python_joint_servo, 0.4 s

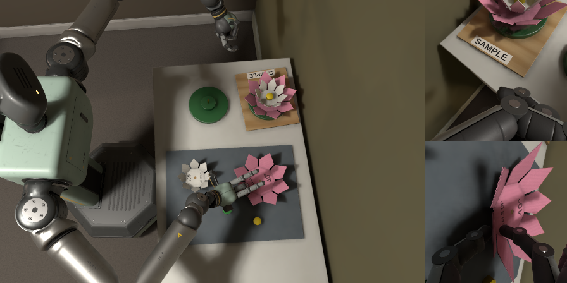R joints 84 48 -97 111 -33 -32 108, 656 -106 47, 68 35 -65, 58 29 76, 8, tips 0 -14 145, 23 103 129, 0 12 147, -23 98 133. L joints 81 74 -75 80 -62 18 140, 639 463 109, 50 -41 -76, -73 -67 -13, 0, tips 0 10 137, 23 39 43, 0 16 57, -23 40 39. Torso joints 599. Base. Camera 553 -329 1291, -1 31 -95, 100 2 0
right.servo_j([1.458, 0.843, -1.693, 1.930, -0.577, -0.552, 1.885])
right.gripper.move(0.008)
right.move_thumb(0.000, -0.014, 0.145)
right.move_index(0.023, 0.103, 0.129)
right.move_middle(0.000, 0.012, 0.147)
right.move_ring(-0.023, 0.098, 0.133)
left.servo_j([1.421, 1.292, -1.305, 1.398, -1.079, 0.309, 2.444])
left.gripper.move(0.000)
left.move_thumb(0.000, 0.010, 0.137)
left.move_index(0.023, 0.039, 0.043)
left.move_middle(0.000, 0.016, 0.057)
left.move_ring(-0.023, 0.040, 0.039)
torso.move(0.599)
base.move(0.000, 0.000, 0.000)

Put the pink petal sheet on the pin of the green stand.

right.gripper.move(0.000)
right.move_thumb(0.000, -0.006, 0.145)
right.move_middle(0.000, 0.005, 0.147)
right.move_ring(-0.023, 0.102, 0.129)
left.move_thumb(0.000, 0.002, 0.132)
left.move_index(0.023, 0.012, 0.022)
left.move_middle(0.000, -0.002, 0.023)
left.move_ring(-0.023, 0.005, 0.019)
